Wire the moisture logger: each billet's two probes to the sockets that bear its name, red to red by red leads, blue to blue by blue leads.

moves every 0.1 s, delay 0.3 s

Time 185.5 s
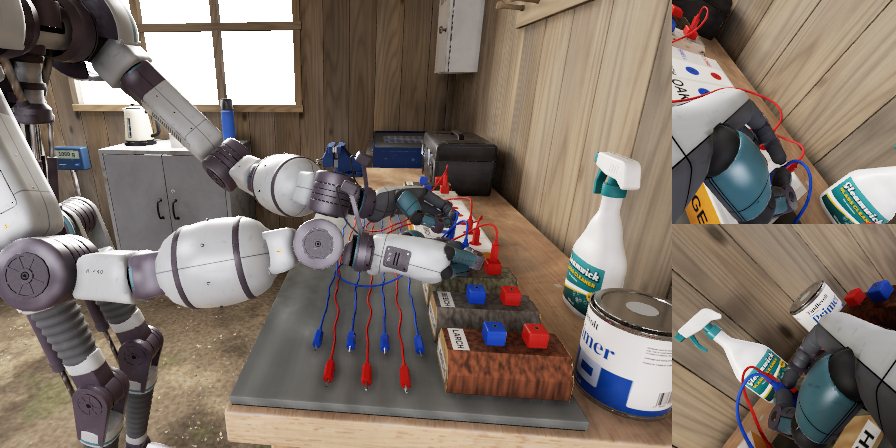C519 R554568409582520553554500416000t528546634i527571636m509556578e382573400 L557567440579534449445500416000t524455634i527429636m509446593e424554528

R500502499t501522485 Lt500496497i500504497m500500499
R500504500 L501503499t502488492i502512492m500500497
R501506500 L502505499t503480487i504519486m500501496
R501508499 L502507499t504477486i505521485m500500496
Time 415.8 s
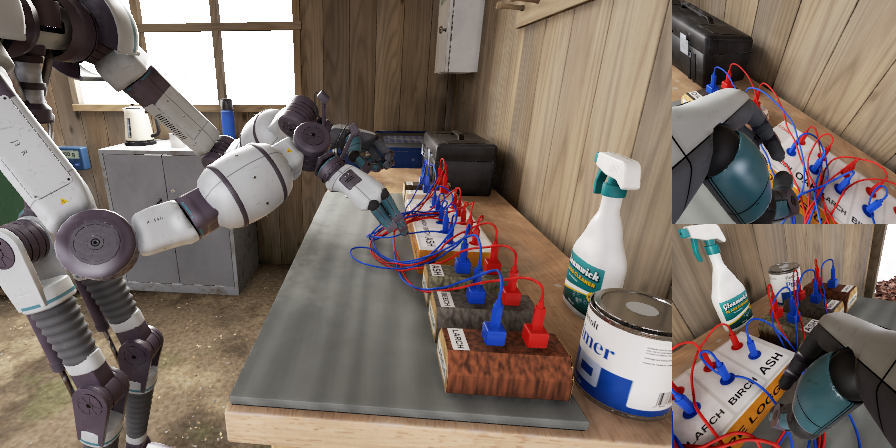C519 R533573454562576518529500404010t521537653i523579655m508554593e398566411 L528552498554564445429500430006t525460633i527423635m508445593e404559586

Re502498498
hold
Rt500502500i500497500
Rt501505500i501494500
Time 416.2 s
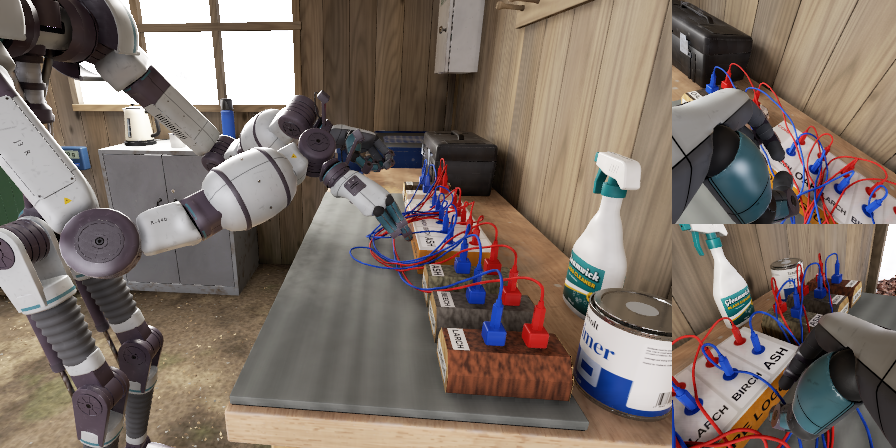C519 R534575455562576518529500404010t521537653i523579655m508554593e399566411 L528552498554564445429500430006t525460633i527423635m508445593e404559586

Ri501494500
Rt500505500i501494500
Rt500505500i501494500
Ri501494500
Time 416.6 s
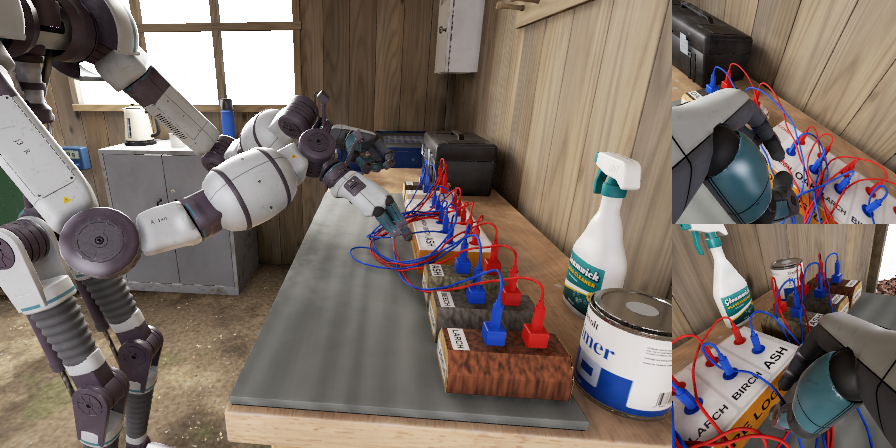C519 R534575455562576518529500404005t521539653i524576655m508554593e399566411 L528553498554564445429500430006t525460633i527423635m508445593e404559586

Rt500505500i501494500
Rt500505500i501493499
Rt500505500i501493499
Rt500506499i501494498
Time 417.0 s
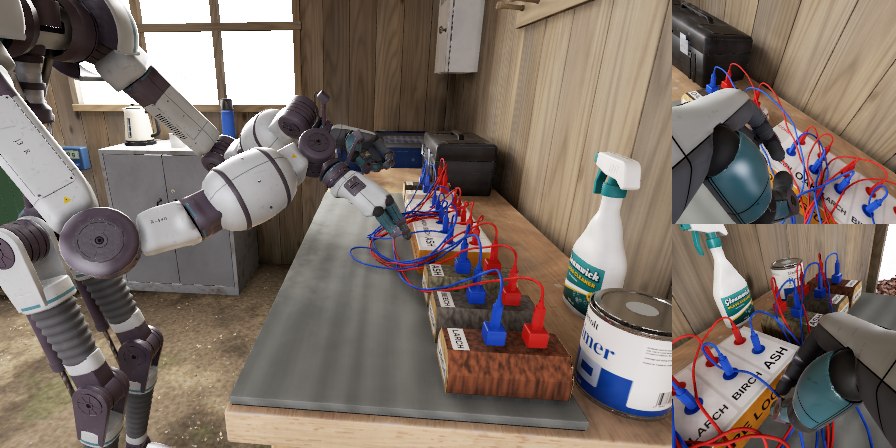C519 R534575455562576518529500404000t521544653i525569656m508554593e399566411 L528552498554564445429500430006t525460633i527423635m508445593e404559586

Rt500507499
Rt501508497i501492497m500500499
Rt502523492i503479492m500500497
Rt504535485i506467484m500499496
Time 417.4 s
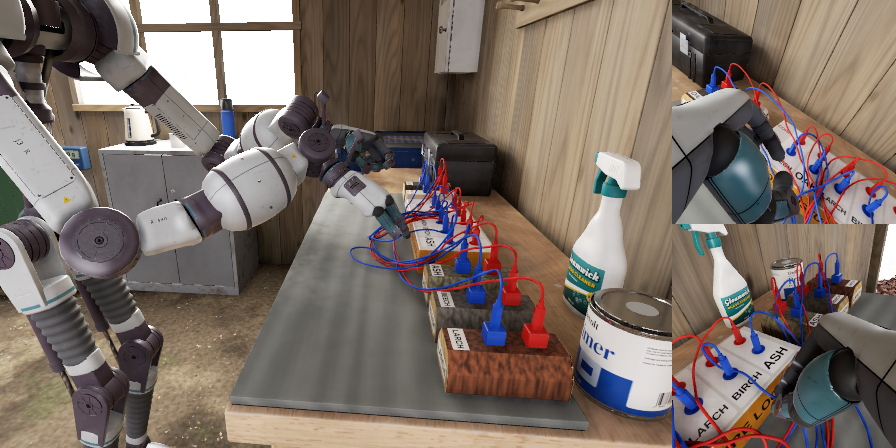C519 R534575455562576518529500404000t521546654i526565655m508554593e399566411 L528552498554564445429500430006t525460633i527423635m508445593e404559586

Rt504540483i506464481m500500496
Rm500500496
Rm501500496
Ri507464481m501500496
